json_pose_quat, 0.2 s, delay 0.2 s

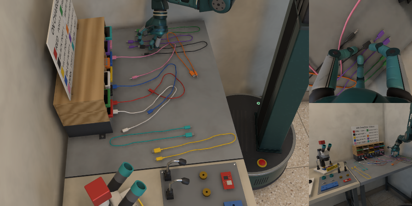R 495 -58 21, 38 1 -92, 48 -86 19, 29, tips 0 -18 153, 29 17 152, -15 9 152. Base. Camera 245 1081 1058, 13 -61 -78, -99 -14 -6
{"arm": {"position": [0.495, -0.058, 0.021], "rotation": [0.048, 0.945, 0.264, 0.188], "gripper": 0.029, "thumb": [0.000, -0.018, 0.153], "index": [0.029, 0.017, 0.152], "middle": [-0.015, 0.009, 0.152]}, "base": [0.000, 0.000, 0.000]}

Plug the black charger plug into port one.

{"arm": {"position": [0.495, -0.057, 0.006], "rotation": [0.054, 0.944, 0.254, 0.204], "thumb": [0.000, -0.018, 0.152], "index": [0.029, 0.017, 0.153], "middle": [-0.016, 0.008, 0.152]}}
